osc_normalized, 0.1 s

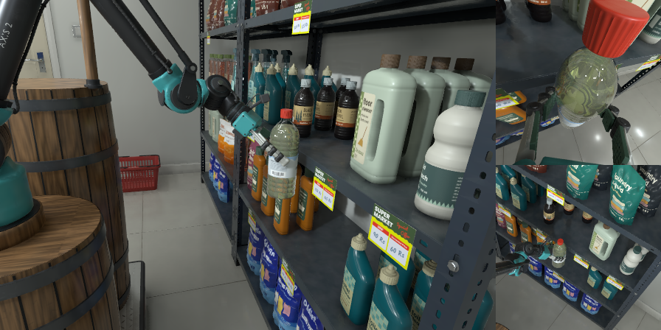R 193 658 871, 39 69 -61, 87 -50 0, 69. Camera 937 311 1130, -89 29 -34, 29 95 4

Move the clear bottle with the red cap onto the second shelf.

[-0.014, 0.004, -0.146, 0.000, 0.000, 0.000, -0.04]
